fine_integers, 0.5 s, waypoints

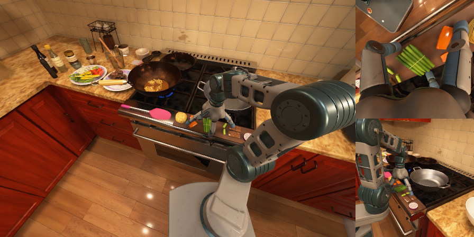R 435 -13 955, 0 0 -100, 99 -10 0, 96, tips 0 -56 157, 112 0 148, 0 59 158, -115 0 146. Base. Camera 16 161 1529, 63 -2 -78, -3 -100 0
43516,-1280,95549,23320,21011,-51,9589,0,-5599,15699,11212,0,14802,0,5889,15751,-11452,0,14577,0,0,0

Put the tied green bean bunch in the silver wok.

43458,-1191,95719,23304,21061,4,8114,0,-5003,15706,10714,0,15126,0,4919,15745,-10662,0,15046,16,0,1
